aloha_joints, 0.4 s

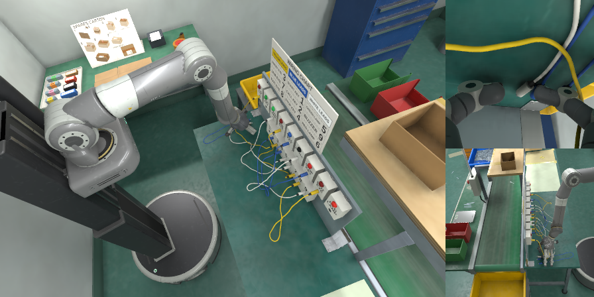R joints 2 80 13 91 8 -23 -101, 685 127 767, 48 18 -86, -20 98 9, 34, tips 0 -30 158, 30 125 157, 0 27 160, -30 123 158. Torso joints 959. Base. Camera 286 -576 1781, 17 53 -83, 87 -48 -13
[0.042, 1.391, 0.228, 1.591, 0.147, -0.397, -1.756, 0.22, 0.000, -0.030, 0.158, 0.030, 0.125, 0.157, 0.000, 0.027, 0.160, -0.030, 0.123, 0.158, 0.959, 0.000, 0.000, 0.000]

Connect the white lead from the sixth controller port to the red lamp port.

[0.043, 1.412, 0.223, 1.568, 0.137, -0.378, -1.758, 0.23, 0.000, -0.031, 0.158, 0.030, 0.125, 0.156, 0.000, 0.028, 0.160, -0.030, 0.125, 0.157, 0.959, 0.000, 0.000, 0.000]
